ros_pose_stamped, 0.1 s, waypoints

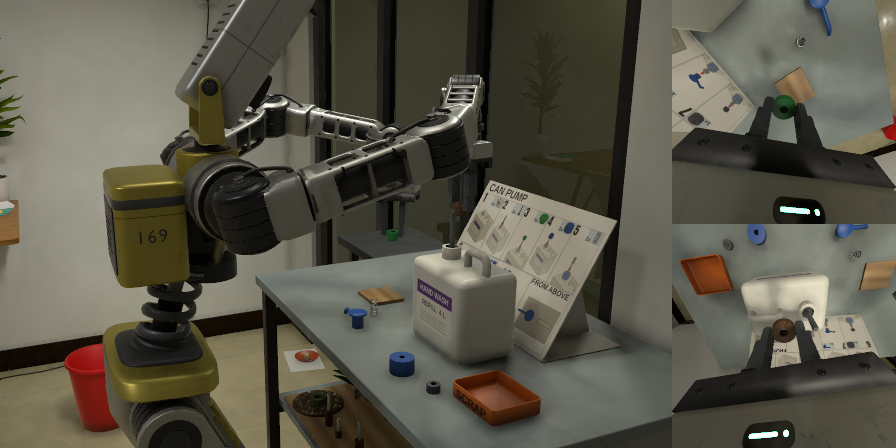R 516 -25 295, 0 0 -100, -15 99 0, 31. L 500 230 178, 0 0 -100, -71 70 0, 30. Base. Camera -209 -1184 612, 36 90 -26, 93 -38 -1
right_pose: {position: {x: 0.5160, y: -0.0255, z: 0.2952}, orientation: {x: -0.076, y: 0.997, z: 0.000, w: 0.001}}
right_gripper: {position: 0.0307}
left_pose: {position: {x: 0.5003, y: 0.2302, z: 0.1783}, orientation: {x: -0.385, y: 0.923, z: 0.000, w: 0.001}}
left_gripper: {position: 0.0302}
base: {forward: 0.0000, left: 0.0000, turn_left: 0.000}

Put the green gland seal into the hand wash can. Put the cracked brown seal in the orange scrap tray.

right_pose: {position: {x: 0.4953, y: -0.1034, z: 0.2352}, orientation: {x: -0.076, y: 0.997, z: -0.001, w: 0.001}}
right_gripper: {position: 0.0226}
left_pose: {position: {x: 0.5111, y: 0.1503, z: 0.2383}, orientation: {x: -0.388, y: 0.922, z: 0.000, w: 0.000}}
left_gripper: {position: 0.0203}
